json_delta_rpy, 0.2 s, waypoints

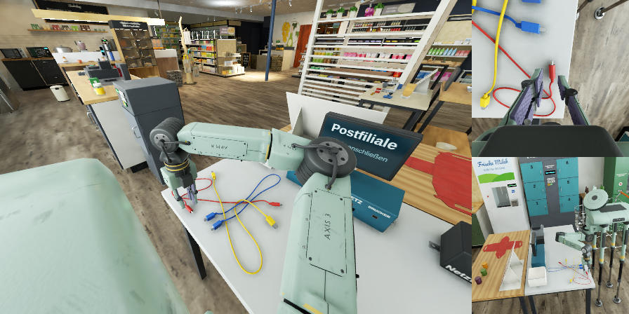R 349 437 42, 0 0 -100, -100 0 0, 28. Base. Camera 217 63 476, 57 59 -58, 72 -69 0

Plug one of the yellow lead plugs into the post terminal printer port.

{"arm": {"position": {"x": 1.6, "y": -1.3, "z": 38.1}}}
